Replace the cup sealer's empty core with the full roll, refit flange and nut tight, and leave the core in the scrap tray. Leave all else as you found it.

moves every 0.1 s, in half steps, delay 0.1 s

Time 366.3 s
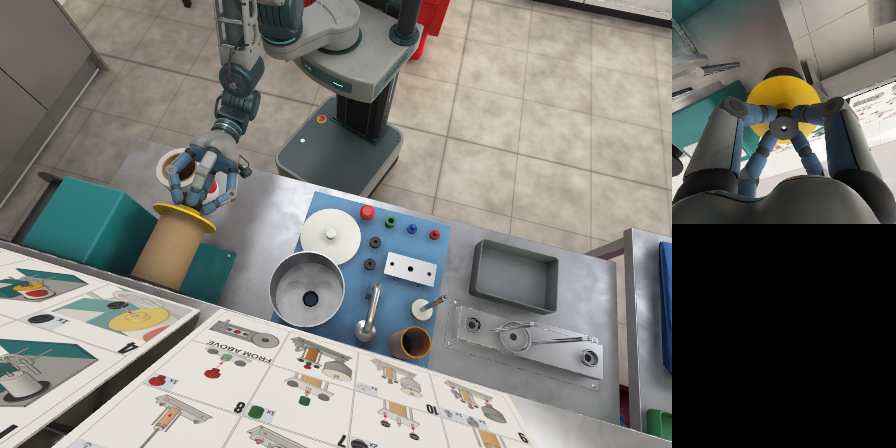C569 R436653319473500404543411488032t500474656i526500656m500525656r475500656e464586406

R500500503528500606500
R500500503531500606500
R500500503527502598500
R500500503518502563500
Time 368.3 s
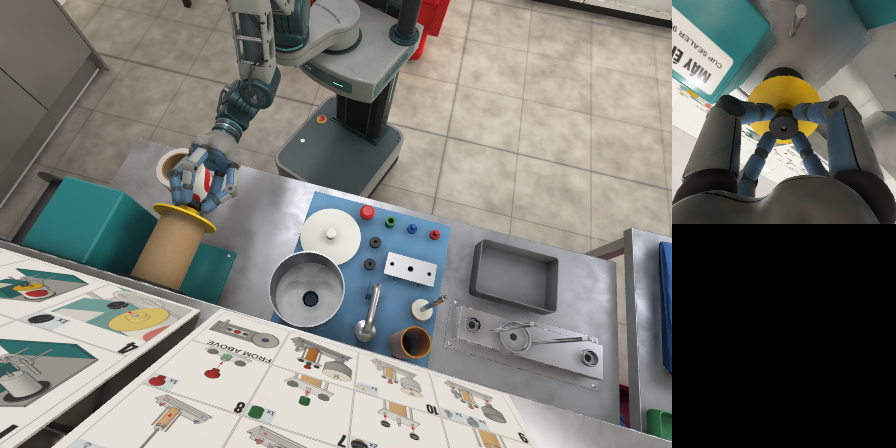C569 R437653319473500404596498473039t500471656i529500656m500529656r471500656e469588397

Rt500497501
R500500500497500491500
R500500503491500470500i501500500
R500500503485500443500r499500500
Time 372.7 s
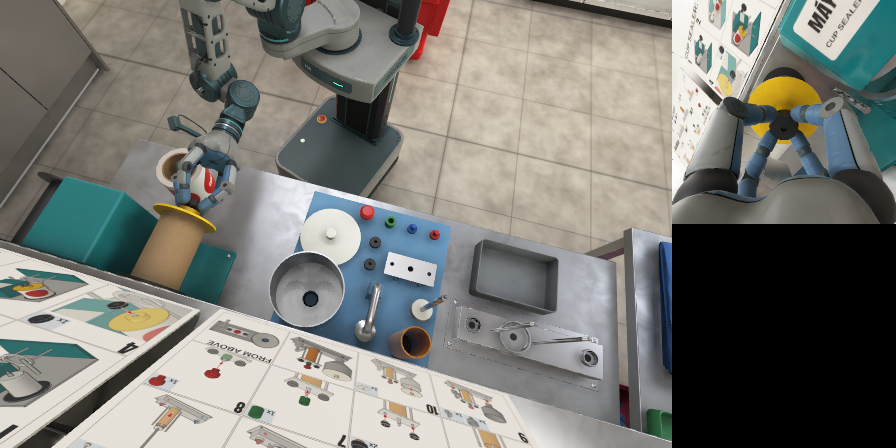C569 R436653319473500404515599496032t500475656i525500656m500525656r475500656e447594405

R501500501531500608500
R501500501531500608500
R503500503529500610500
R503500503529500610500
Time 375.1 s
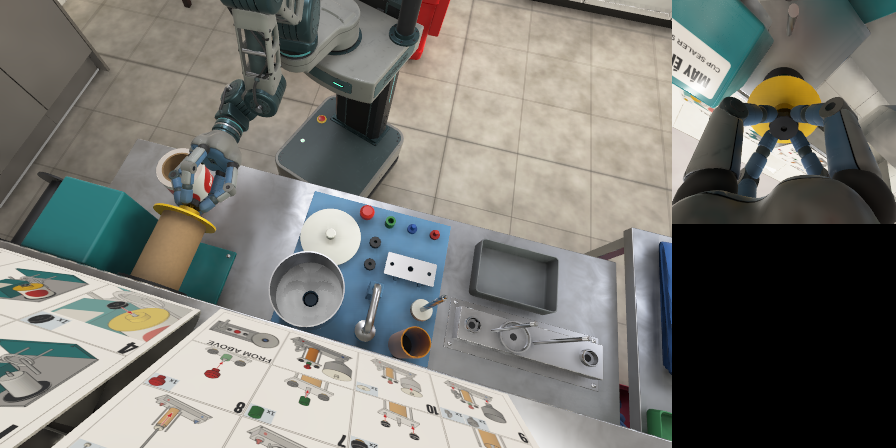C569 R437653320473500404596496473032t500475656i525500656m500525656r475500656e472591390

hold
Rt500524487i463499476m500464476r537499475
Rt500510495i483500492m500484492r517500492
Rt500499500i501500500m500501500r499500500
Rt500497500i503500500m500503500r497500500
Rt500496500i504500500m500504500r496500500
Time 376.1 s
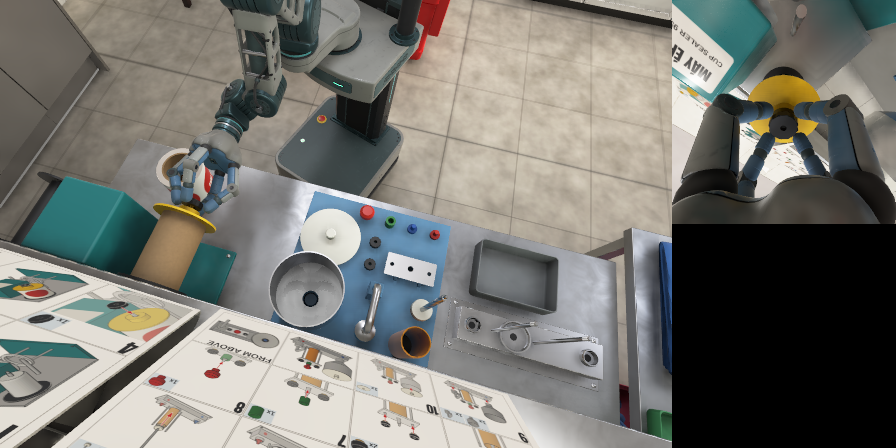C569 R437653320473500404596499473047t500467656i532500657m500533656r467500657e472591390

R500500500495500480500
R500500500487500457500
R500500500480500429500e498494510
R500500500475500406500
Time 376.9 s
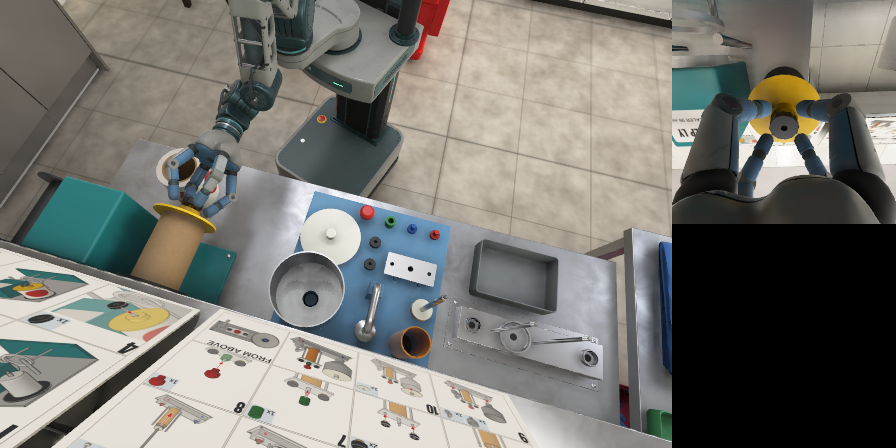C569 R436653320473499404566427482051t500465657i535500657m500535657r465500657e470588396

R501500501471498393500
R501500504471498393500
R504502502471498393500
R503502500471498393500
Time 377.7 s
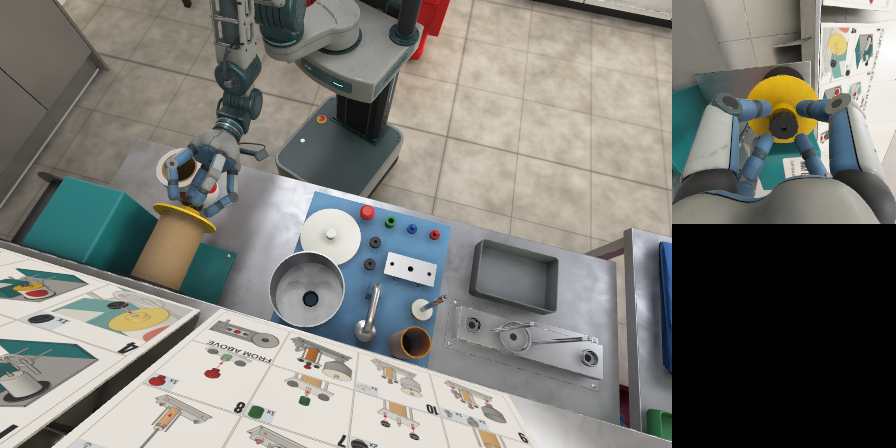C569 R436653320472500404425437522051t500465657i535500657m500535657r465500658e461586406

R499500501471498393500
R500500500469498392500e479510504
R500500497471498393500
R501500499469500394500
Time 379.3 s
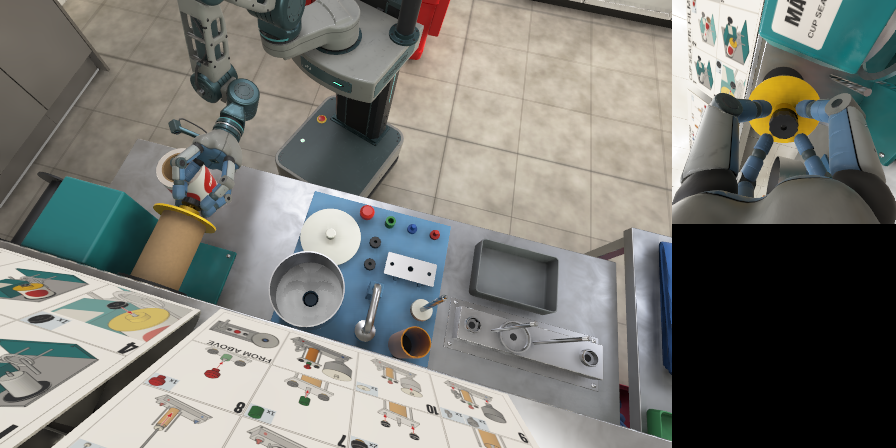C569 R437653320473500404542590489051t500465657i535500657m500535657r465500658e446595403

R500500500t500508500i491500500m500491500r510500500
Rt500511500i489500500m500489500r512500500
Rt500511500i489500500m500489500r511500500
Rt500505498i491500497m500491497r509500496
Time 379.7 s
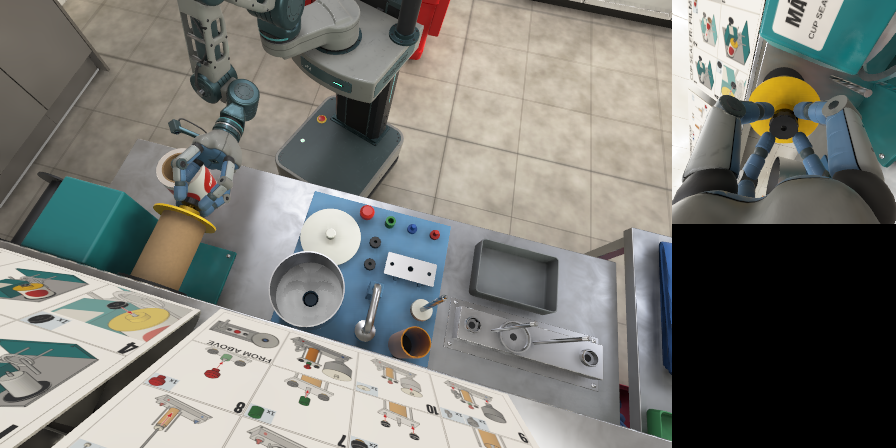C569 R437653320473500404541590488043t500469657i531500657m500531657r469500658e446595404

Rt500515492i475500487m500476487r526500486
Rt500526484i461500473m500461473r540500472
R500500500503500509500t500528483i458500469m500458470r543500469
R501500501509500530500t500528483i458500469m500458470r543500469
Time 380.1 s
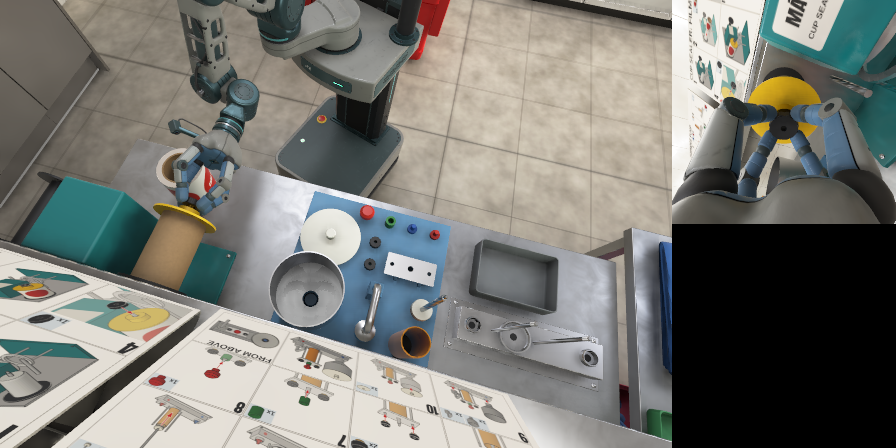C569 R437653320473500404541590488032t500474656i525500657m500525657r474500657e446595403

R501500501515500557500r543500468
R501500501523500586500
R501500501528500603500i458500469m500458469
R501500501531500608500
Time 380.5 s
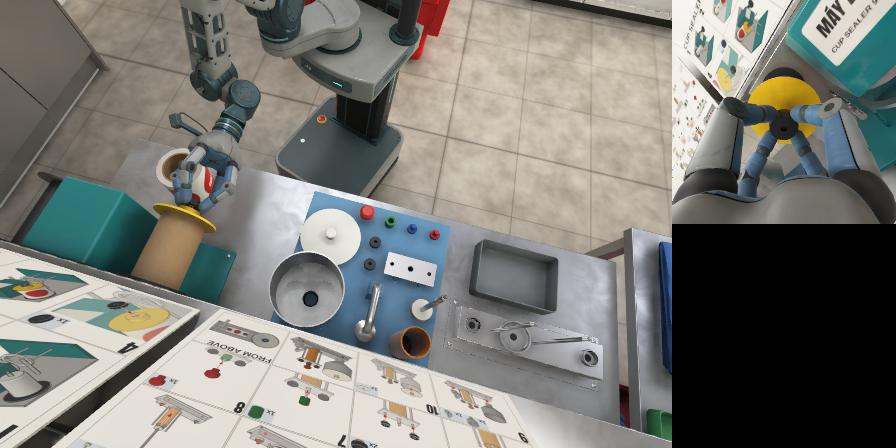C569 R436653320473500404514599496032t500475656i525500657m500525657r475500657e448593405

R501500501531500608500e531474515
R501500501531500608500
R501500501531500608500
R501500501531500608500
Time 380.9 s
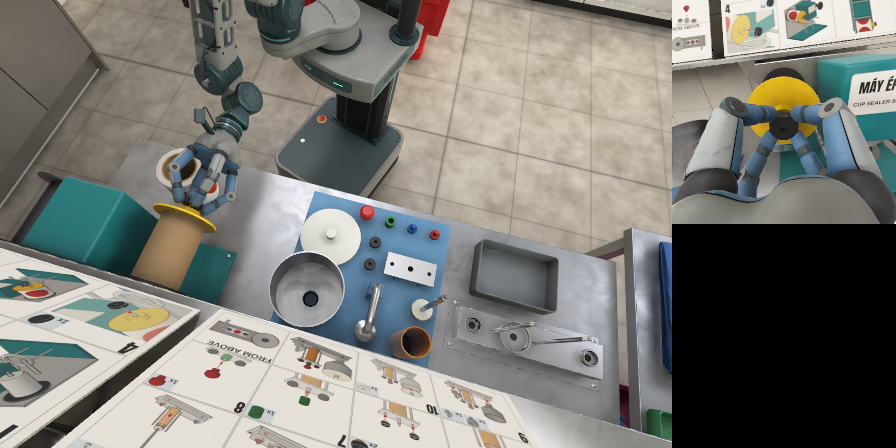C569 R436653320473500404433572519032t500475656i525500657m500525656r475500657e453589408

R501500501531500608500
R501500501531500608500
R501500501531500608500
R501500501529500610500
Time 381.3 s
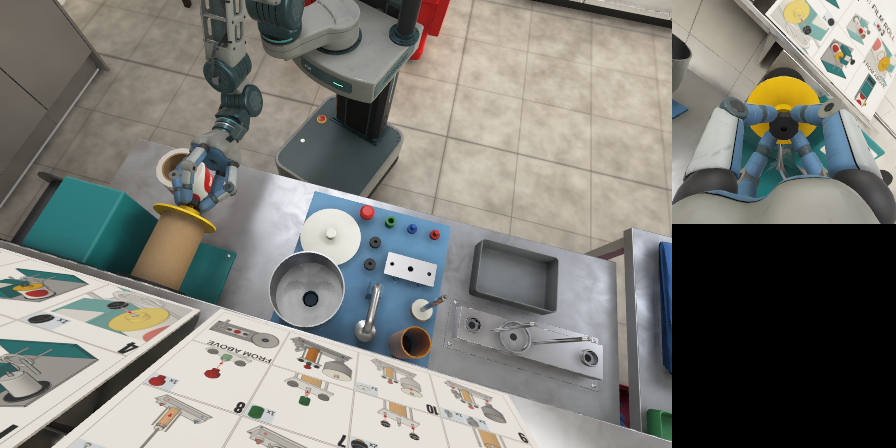C569 R436653320473500404404498527032t500475656i525500657m500525656r475500657e458586408

R501500501529500610500
R501500501531500608500
R501500501531500608500
R501500501531500608500
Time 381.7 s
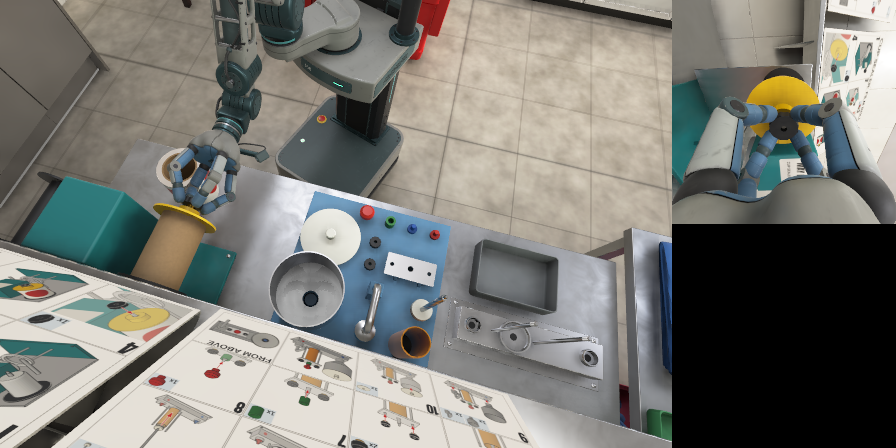C569 R437653320473499404429432520032t500475656i525500657m500525656r475500657e462586406

R501500501531502608500
R501500501531502608500e528506463
R500500503531500608500
R500500503531500608500
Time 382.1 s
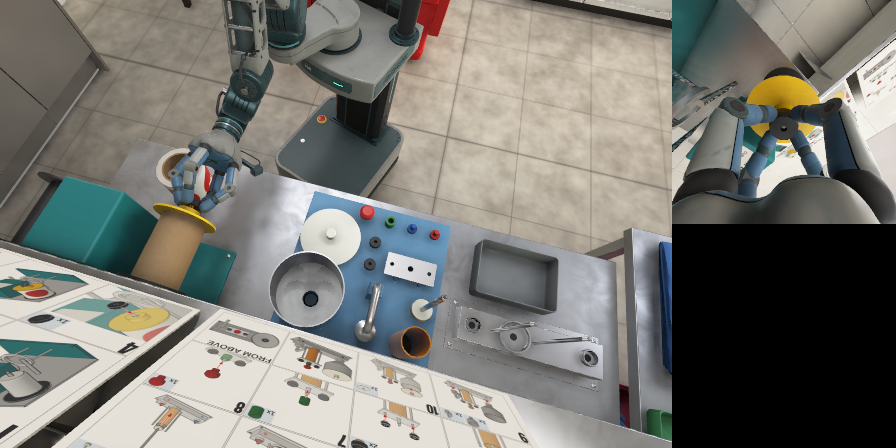C569 R437653320473500404509400497032t500475656i525500657m500525656r475500657e467587401

R500500503529500610500
R501500501529502610500
R501500501529502610500
R500500503531502608500
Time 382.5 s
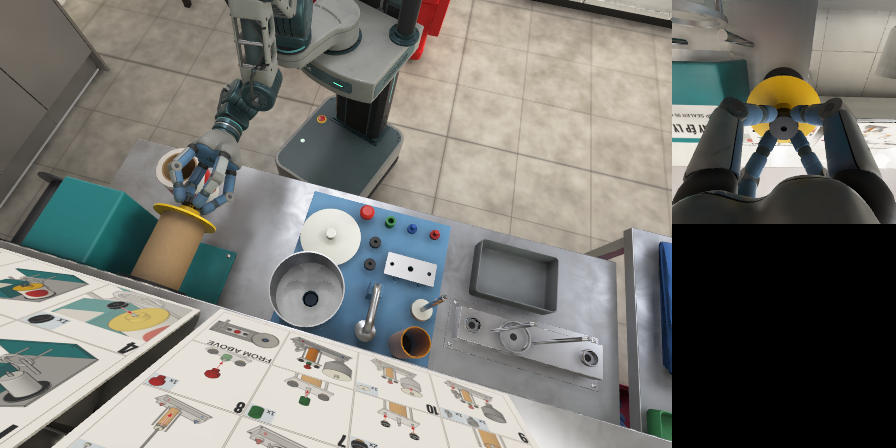C569 R437653320473500404576439479032t500475656i525500657m500525656r475500657e471589394

R500500503525500591500
R500500503514500553500
hold
hold
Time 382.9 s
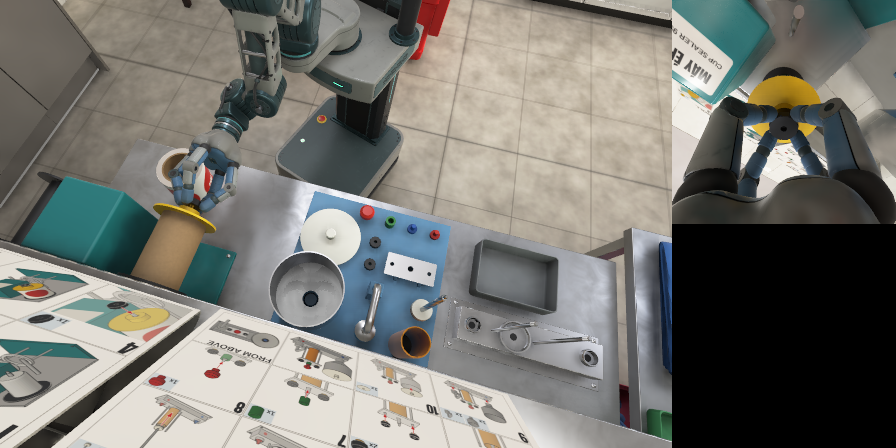C569 R437653320473500404596497473032t500475656i525500657m500525656r475500657e472591390

R500500500500500500500
hold
hold
hold
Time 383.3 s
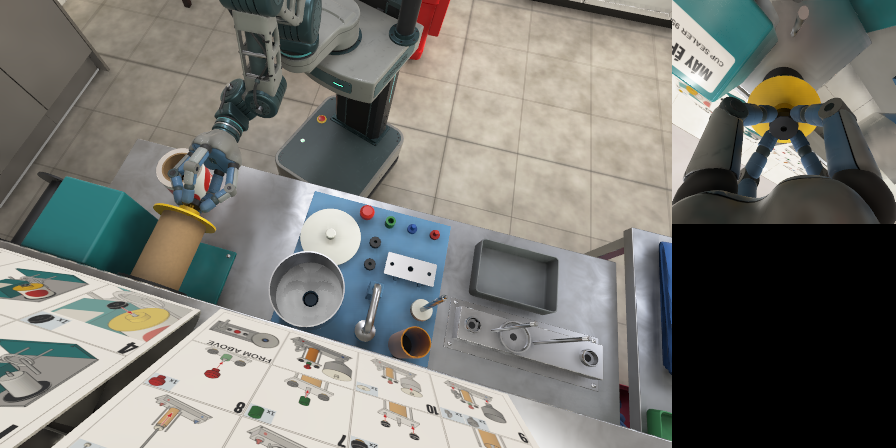C569 R437653320473500404596500473032t500475656i525500657m500525656r475500657e472591389

hold
Rt500527484i458499468r543499469
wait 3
Rt500516493i474499486m500474486r526499486
Rt500502499i497500499m500497499r503500499
Rt500498500i502500500m500502500r498500500
Rt500496500i504500500m500504500r496500500
Rt500493500i507500500m500507500r493500500
Rt500492501i509500500m500508500r492500500
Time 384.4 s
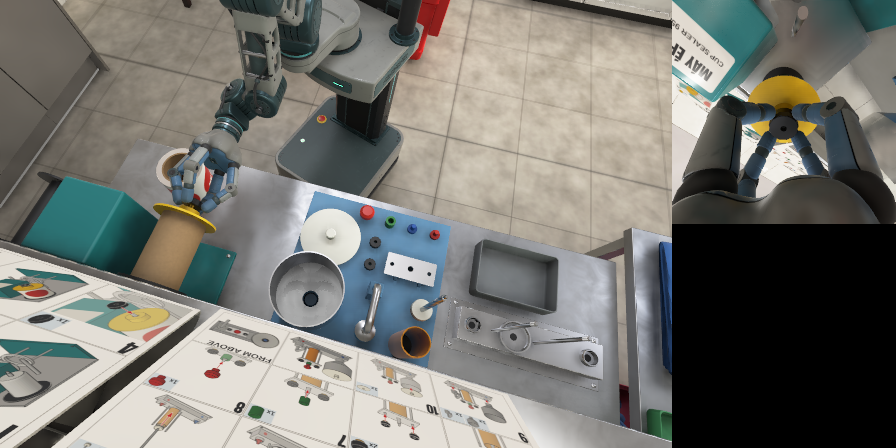C569 R437653320473500404596500473039t500471656i529500657m500529657r471500657e472591389

Rt500495501i506500500r494500500
Rr497500500
R500500500498500489500
R500500503491502467500
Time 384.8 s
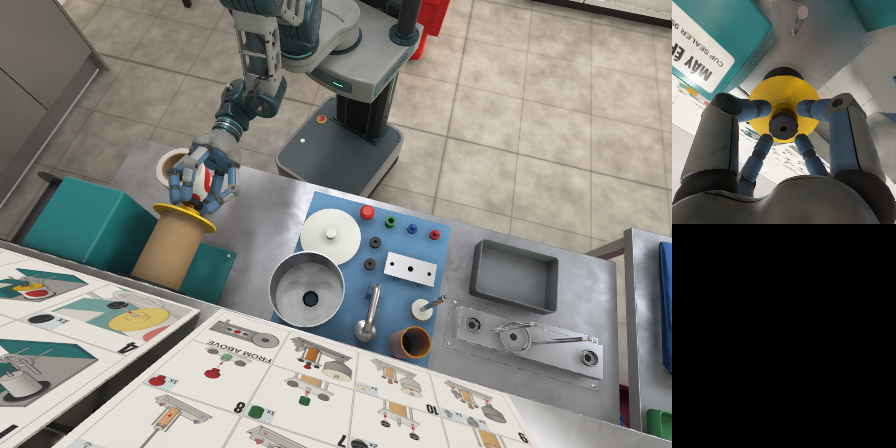C569 R437653320473500404596500473052t500464657i535500657m500535657r464500657e472591389

R500500503484502439500
R500500500477500414500
R500500500473500399500
R500500503471500393500
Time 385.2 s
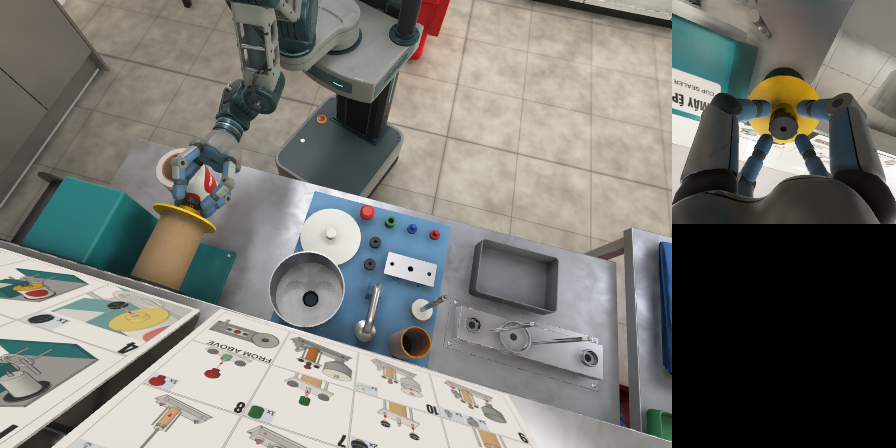C569 R437653320473500404583450476053t500464657i535500657m500536657r464500657e471589392

R503500503471498393500
R501500501471498393500
R500502503471500393500
R504502502471498393500
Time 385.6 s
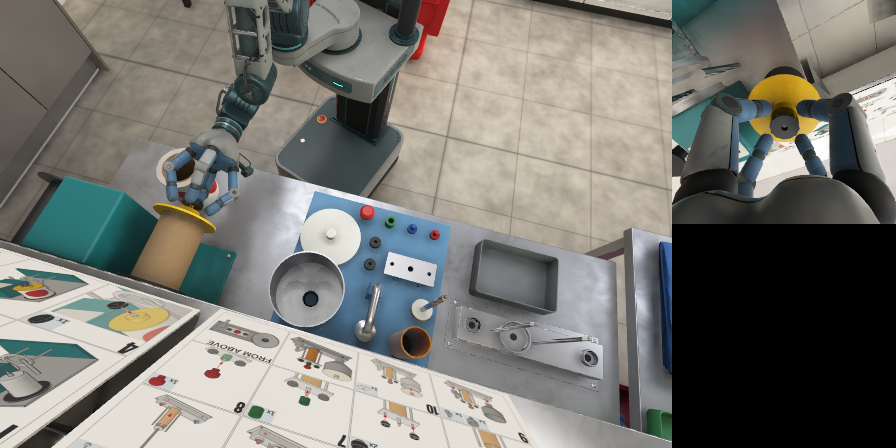C569 R436653320473500404532406491053t500464657i535500657m500536657r464500657e468587400

R504502499471498393500
R500500503471498393500
R501500501472498394500
R503500500472498394500
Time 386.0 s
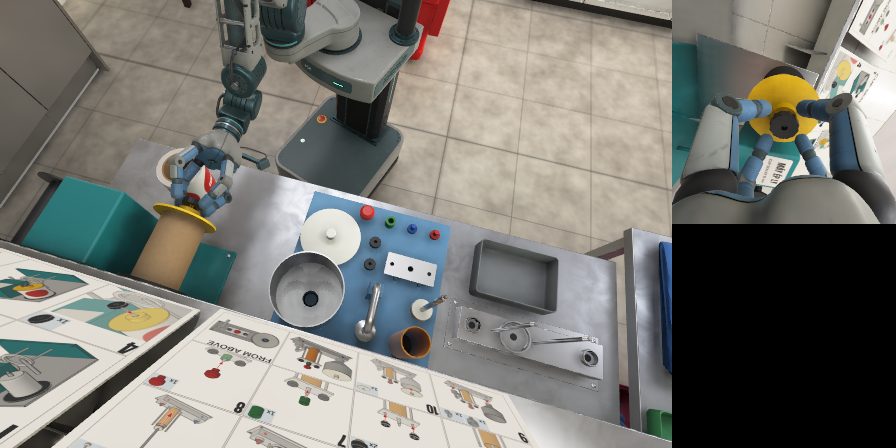C569 R436653320472500404447417516053t500464657i535500657m500536657r464500657e464586405

R501500501471498393500
R500500500471498393500
R500500500471498393500
R500500500469498394500
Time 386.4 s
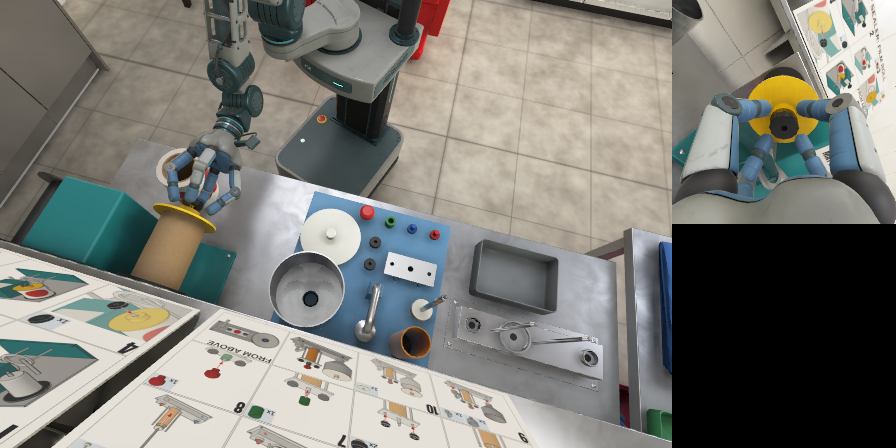C569 R437653320472500404405484527053t500464657i535500657m500536657r464500657e459586408

R500500500469500394500e479508501
R500500500471500393500
R501500499471498393500
R500500500469498394500
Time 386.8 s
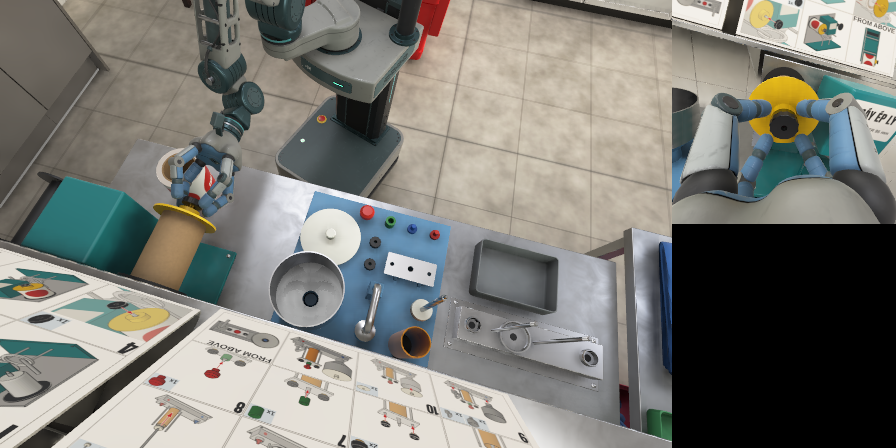C569 R437653320472500404424561522053t500464657i535500657m500536657r464500657e455588408

R497500500469500394500
R500500500471500396500
R503500497469498394500
R500498500469498394500
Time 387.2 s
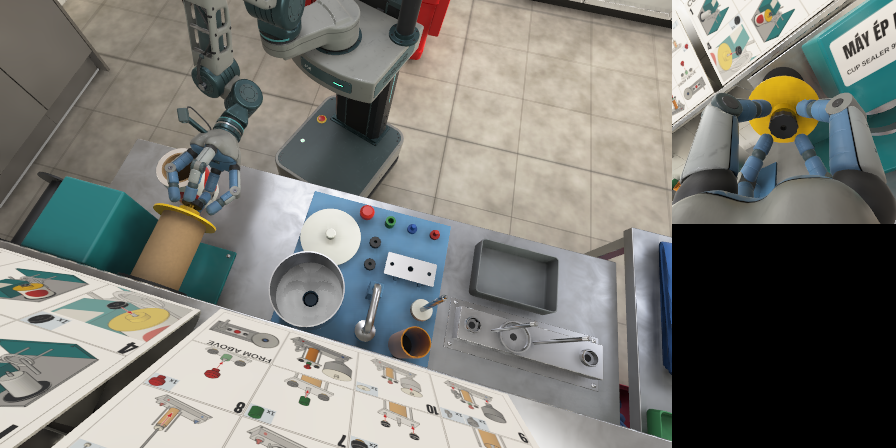C569 R437654320472500404480598506053t500464657i535500657m500536657r464500657e449592406

R499498499476500413500
R499498499487500454500
R501500499
hold
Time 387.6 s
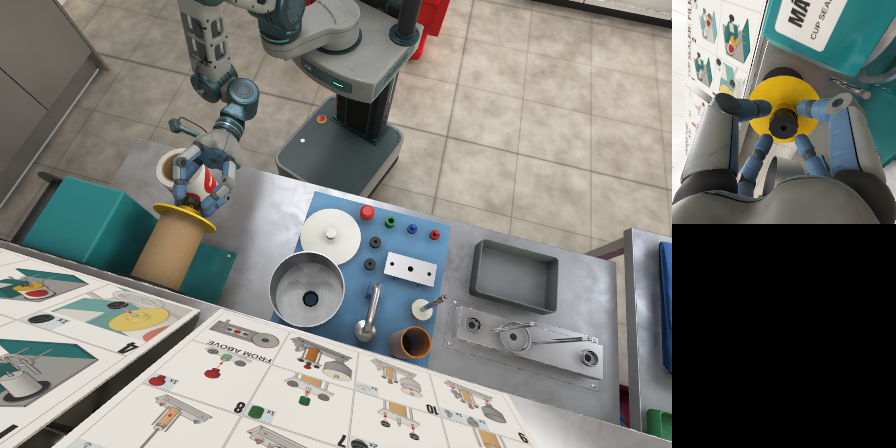C569 R437654320473501404539591490053t500464657i535500657m500536657r464500657e446595403

hold
Rt500504500i496500500m500496500r504500500
Rt500511500i489500500m500489500r511500500
Rt500511500r511500500
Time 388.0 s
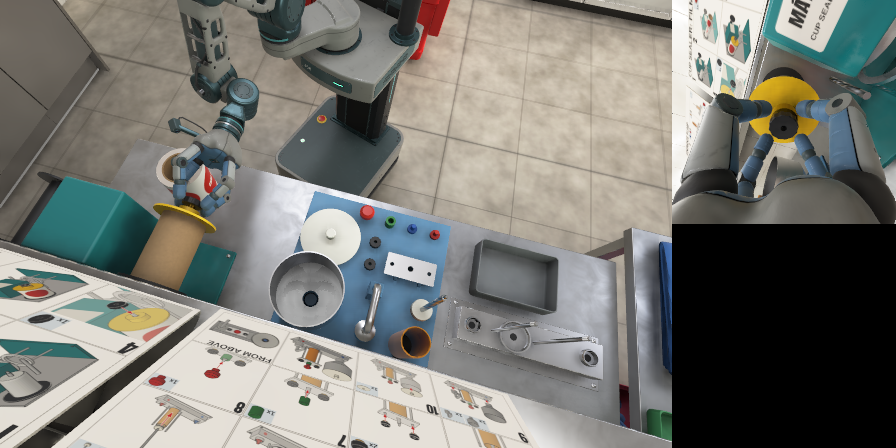C569 R437653320473500404538592489049t500467657i534500657m500534657r466500657e446596404

Rt500504500i496500500m500496500r504500500
Rt500506497i490500496m500490496r511500495
Rt500518490i472500484m500472484r529500483
Rt500529482i458500471m500458471r543500470
Rt500529482i458500470m500458470r543500469
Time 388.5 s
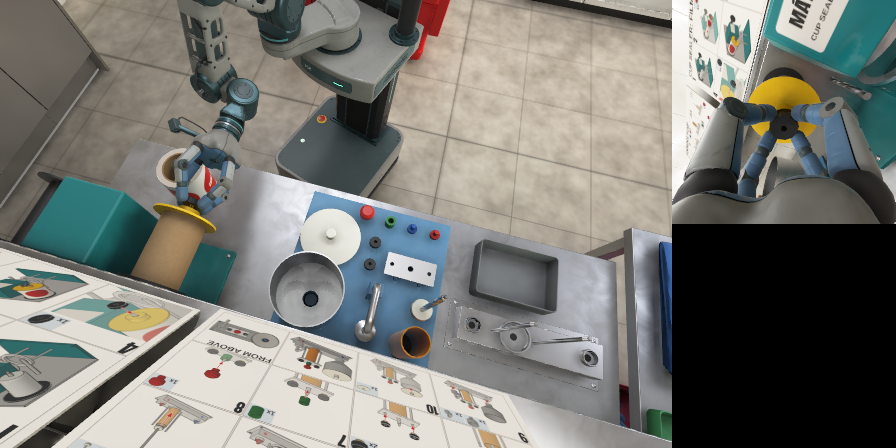C569 R437653320473500404538592489034t500474656i526500656m500526656r473500657e446596403

R501500501500500503500t500528483r542500470
R501500501506500521500
R501500501513500546500e511484512
R501500501520500574500
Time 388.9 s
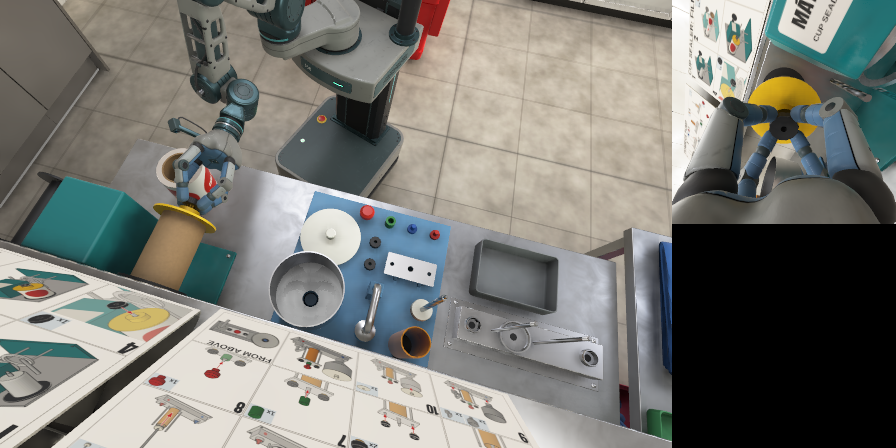C569 R436653320473500404533594491032t500475656i525500656m500526656r474500656e446595404

R501500501527500596500t500525486i463500475m500462475r538500474
R501500501529500607500t500527484i459500471m500459471r542500470
R501500501531500608500
R501500501531500608500
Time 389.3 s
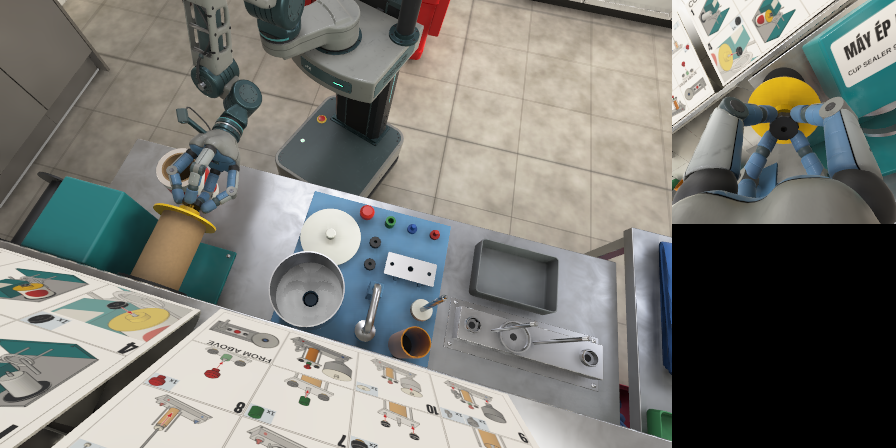C569 R437653320473500404471595508032t500475656i525500656m500526656r474500656e450591406

R501502501531500608500
R500502503529500607500
R500502503529500607500
R500500503531500608500
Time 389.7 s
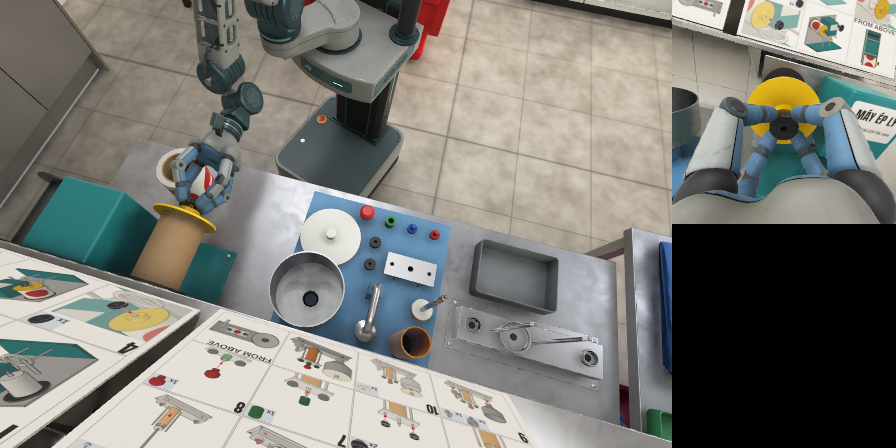C569 R437653320473500404413543524032t500475656i525500656m500526656r474500656e454588408

R500500503531500608500
R500500503529500607500
R500500503529502607500
R500500503531502608500
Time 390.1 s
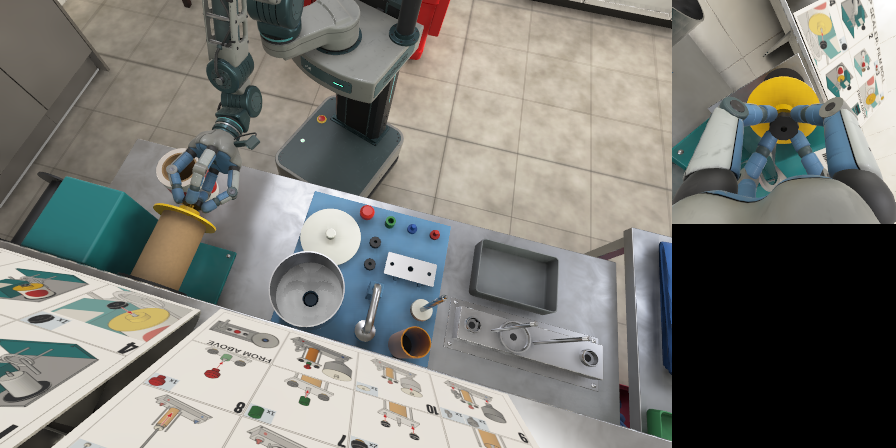C569 R437653320473499404410463525032t500475656i525500656m500526656r474500656e459586408

R500500503531502608500e530498483
R500500503529500607500
R500500503529500607500
R500500503529502607500
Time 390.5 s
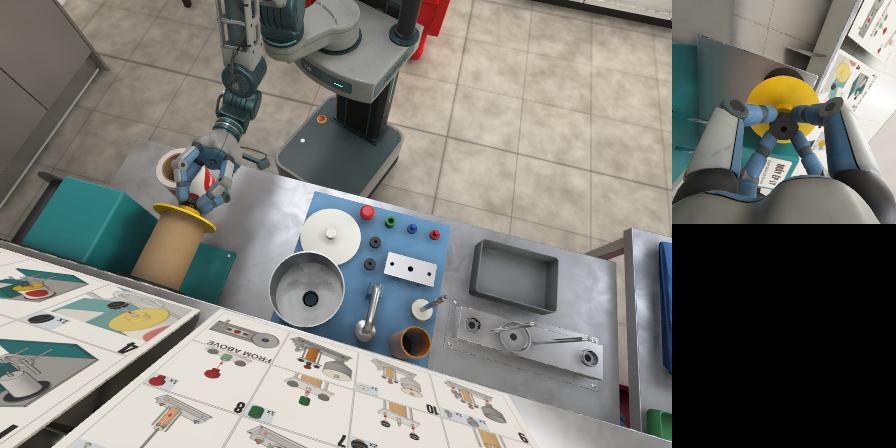C569 R437653320473500404465407510032t500475656i525500656m500526656r474500656e464586405

R500500503531502608500
R500500503531502608500e522506463
R501500504529500607500
R500500506529500607500
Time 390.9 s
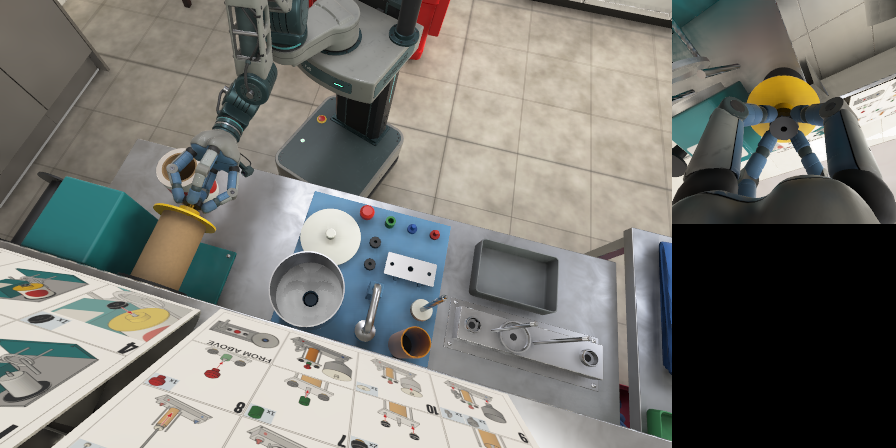C569 R437653320473500404541410489032t500475656i525500656m500526656r474500656e469588399

R500500506529502607500
R501500507531502608500
R501500507528502603500
R500498503518500568500
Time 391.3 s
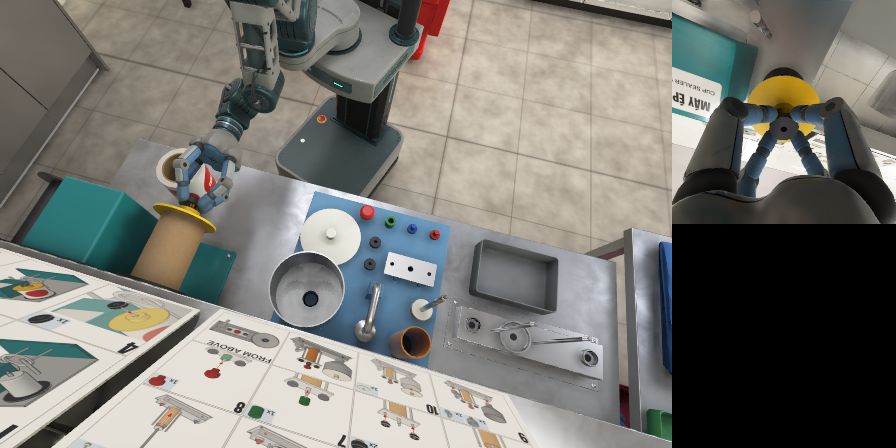C569 R437654321473500404592470474032t500475656i525500656m500526656r474500656e471589392

R499500499
hold
R500500500500502500500t500525486i461499473m500460473r540499473
R500500500t500520490i467499480m500467480r533499480
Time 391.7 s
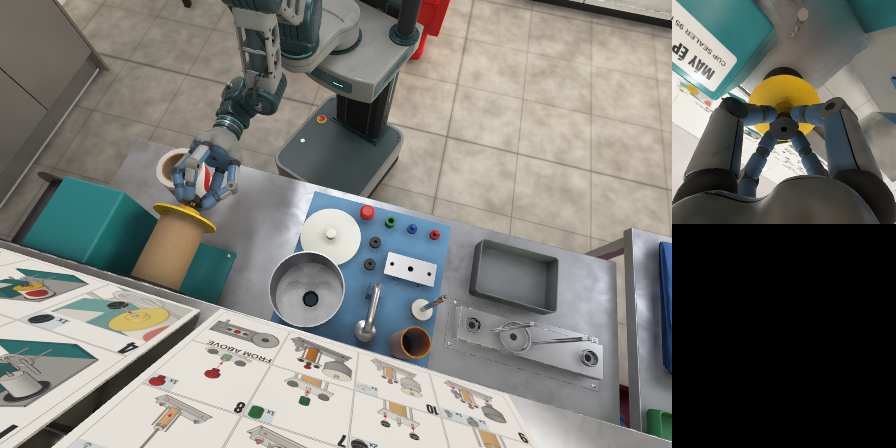C569 R437653321473500404596501473032t500475655i525500656m500526656r474500656e472590390

Rt500518491i470499482m500470482r530499482
R498498504i470499482r531499482
R502500517503500500500i470499482r531499482e493482537
R499504528506502500500e478466579
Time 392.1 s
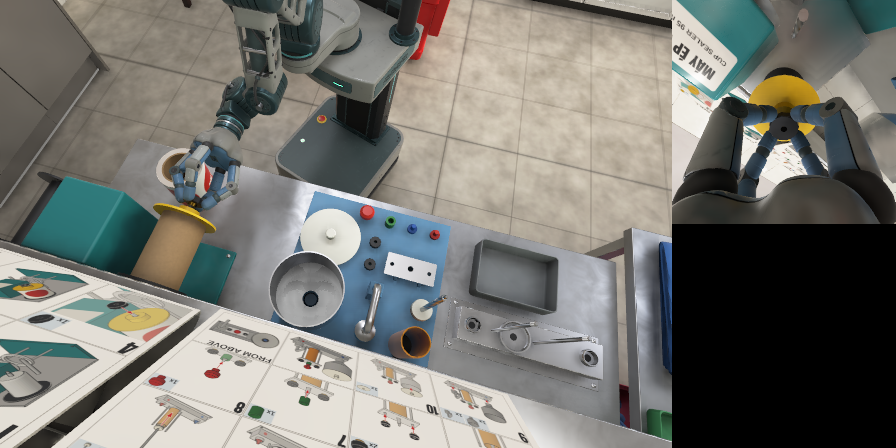C569 R437653321473500404596501473033t500474656i525500656m500526656r474500656e472590390

R502506534510502499500t500521489i467499479m500467479r534499479e463458606
R516516529516496499500t500524487i463499475m500463475r538499475e482474583
R522514520518494499500t500527485i459499471m500459471r542499471e516498537
R512500516513498499500t500524487i463499475m500462475r538499475e523504528
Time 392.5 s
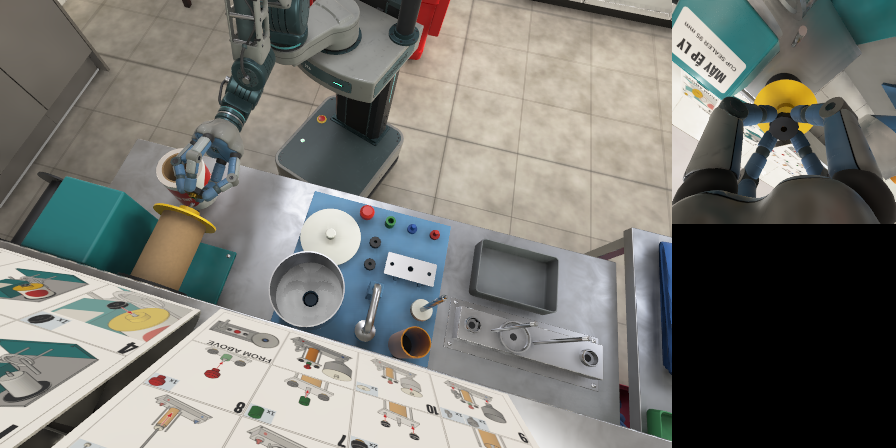C569 R436654327471504405596502471032t500475656i525500656m500526656r474500656e468583406

R502492514508502500500t500521489i467499479m500467479r534499479e504492551
R504500516511502500500t500518491i470499482m500470482r530499482e488482572
R509504516514500500500t500519490i469499481m500469481r532499481e489478568
R514506515514498500500t500518491i470499482m500470482r531499482e488480555
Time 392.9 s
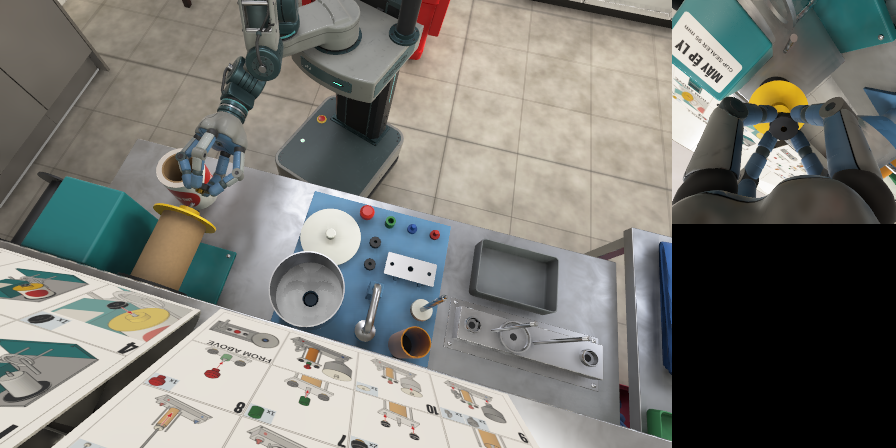C569 R439655330471515405596505472032t500474656i525500656m500526656r474500656e469582416

R511506514514498500500i470499482r531499482e493482545
R508508517516500499500i470499482r531499482e496486545
R515518522530500500500i470499482r531499482e494484566
R523528528547498500500i470499482r531499482e492482585
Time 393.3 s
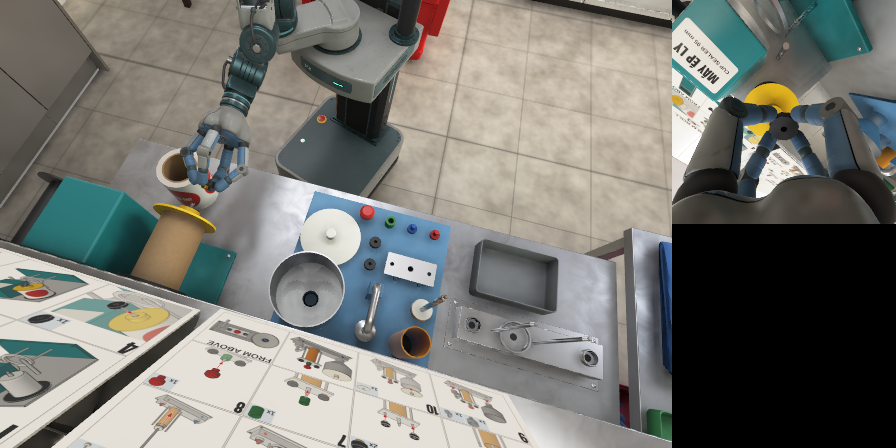C569 R441657333472523407596508473033t500474656i525500656m500526656r474500656e468578425

R529532533557494499500t500521489i466499479m500466479r535499479e490486580
R533536532561492498500t500518491i470499482m500470482r531499482
R531538534562492496500t500521489i466499478m500466478r535499478
R532540531561492495500t500524487i462499475m500462475r539499475
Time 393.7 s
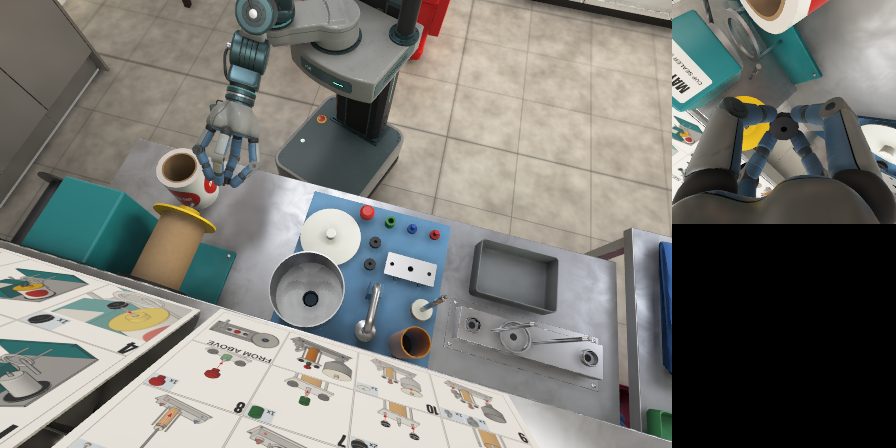C569 R446664340474556421597517480032t500474656i525500656m500526656r474500656e467575440

R527540529561490492500t500527484i459499470m500459470r542499470
R527540529560488491500i459499470r542499470
R527544529558488489500t500527485i459499470r542499470
R527548529560488488500i459499470r542499470
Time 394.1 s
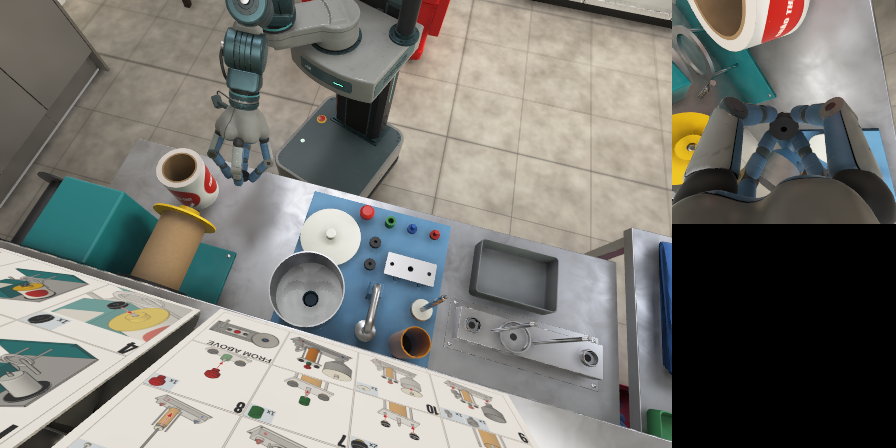C569 R452672346481583447598518493032t500475655i525500656m500526656r474500656e467575437

R526560528557488485500i459499470r542499470
R523576525553488483500i459499470r542499470
R516590520541490486500i459499470r542499470
R511594514527494491500i459499470r542499470
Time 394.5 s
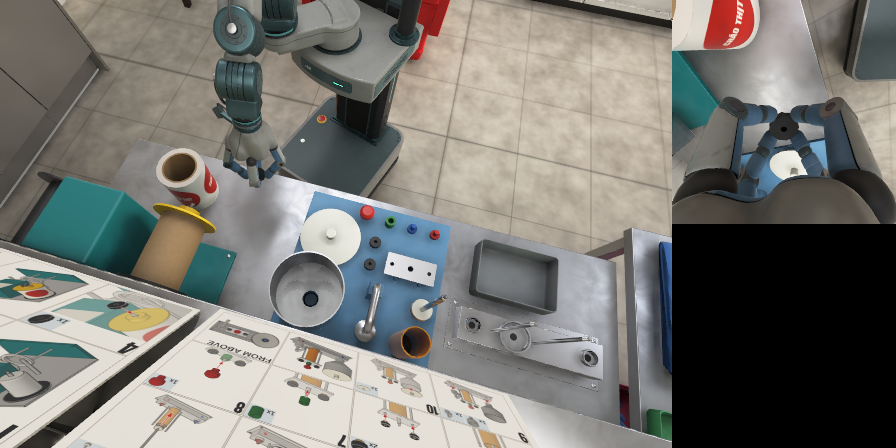C569 R459686354495599488599506510032t500475655i525500656m500526656r474500656e467580421

R505580509513498496500i459499470r542499470
R503558503i459499470r542499470
R500542500t500526485i459499470r542499470
R500534500i459498470r542498470
